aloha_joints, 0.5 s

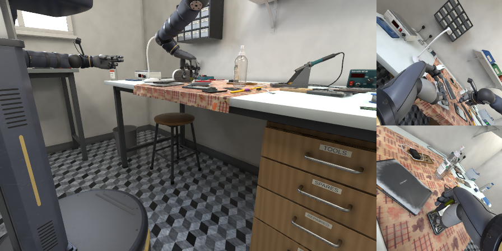R joints 71 19 -100 81 37 -101 129, 585 -162 818, 8 -14 -99, 49 -86 16, 23, tips 15 28 124, 24 65 126, 6 66 126, -10 41 66, -21 39 60. L joints -17 27 7 103 120 -36 -3, 470 230 905, 29 -96 0, -96 -29 0, 35, tips 15 -22 124, 24 -72 125, 6 -72 125, -10 -40 66, -22 -39 59. Torso joints 703. Base. Camera -283 -670 856, 82 49 -29, 52 -86 0
[-0.290, 0.466, 0.121, 1.803, 2.091, -0.631, -0.051, 0.36, 0.015, -0.022, 0.124, 0.024, -0.072, 0.125, 0.006, -0.072, 0.125, -0.010, -0.040, 0.066, -0.022, -0.039, 0.059, 1.233, 0.333, -1.738, 1.411, 0.652, -1.759, 2.245, 0.24, 0.015, 0.028, 0.124, 0.024, 0.065, 0.126, 0.006, 0.066, 0.126, -0.010, 0.041, 0.066, -0.021, 0.039, 0.060, 0.703, 0.000, 0.000, 0.000]

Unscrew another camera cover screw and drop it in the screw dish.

[-0.286, 0.467, 0.117, 1.801, 2.089, -0.628, -0.048, 0.36, 0.016, -0.022, 0.124, 0.024, -0.071, 0.125, 0.006, -0.072, 0.125, -0.010, -0.040, 0.066, -0.021, -0.039, 0.059, 1.222, 0.329, -1.743, 1.398, 0.652, -1.746, 2.243, 0.10, 0.015, 0.034, 0.124, 0.024, 0.057, 0.126, 0.006, 0.058, 0.126, -0.010, 0.041, 0.066, -0.021, 0.039, 0.059, 0.702, 0.000, 0.000, 0.001]
